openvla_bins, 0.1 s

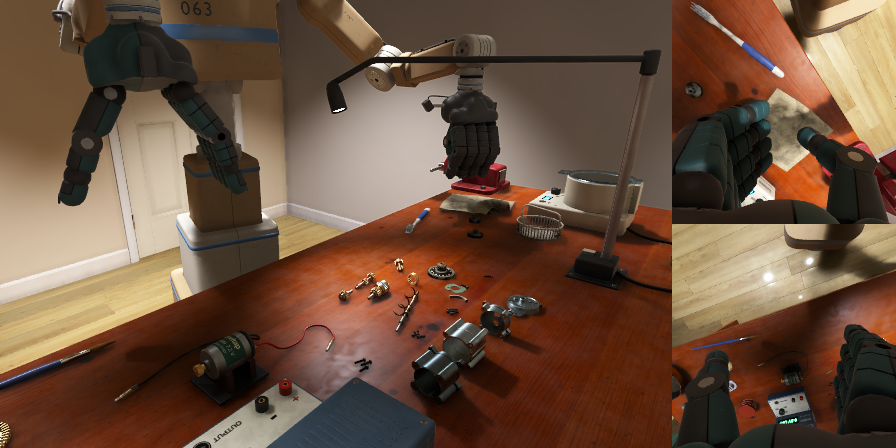R -232 -61 552, 0 94 33, 87 -16 46, 156, tips 0 -96 181, 43 93 184, 14 93 184, -14 93 184, -43 93 184. L 314 -148 1072, -2 94 34, -21 -33 92, 37, tips 0 33 179, 43 -30 183, 14 -30 183, -14 -30 183, -43 -30 183. Camera 1094, 0 -94 -33

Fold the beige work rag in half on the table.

128 128 128 128 128 128 255 128 128 128 128 128 128 128 128 128 128 128 128 128 128 128 130 132 127 128 142 133 64 128 128 128 128 128 128 128 128 128 128 128 128 128 128 128
